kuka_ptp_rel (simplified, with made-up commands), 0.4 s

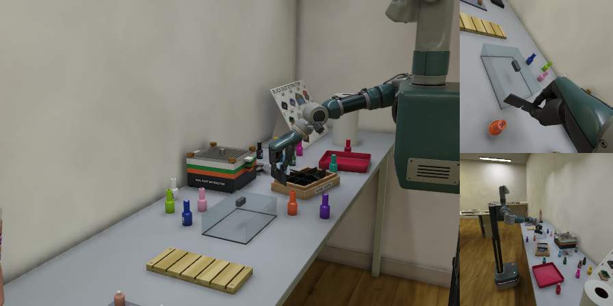R joints 73 89 -87 119 81 -35 3, 463 -295 1027, 8 5 -100, 87 48 10, 0, tips 15 41 124, 16 54 125, 7 45 63, -10 42 56, -22 42 51. Torso joints 787. Base. Camera 109 1100 1488, 34 -90 -27, -94 -35 -2

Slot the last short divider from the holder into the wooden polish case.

PTP_REL {A1 -0.56, A2 4.30, A3 0.91, A4 -16.02, A5 35.88, A6 -8.47, A7 -47.47}
